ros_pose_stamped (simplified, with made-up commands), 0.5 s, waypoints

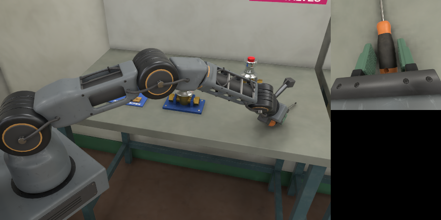R 729 -318 847, 71 -5 -70, -6 -100 1, 42. Base. Camera -95 -588 1430, 59 57 -57, 68 -73 -2
pose: {position: {x: 0.7285, y: -0.3178, z: 0.8468}, orientation: {x: 0.922, y: -0.024, z: 0.387, w: 0.017}}
gripper: {position: 0.0418}
base: {forward: 0.0000, left: 0.0000, turn_left: 0.000}

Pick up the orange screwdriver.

gripper: {position: 0.0358}
base: {forward: 0.0001, left: 0.0000, turn_left: 0.000}
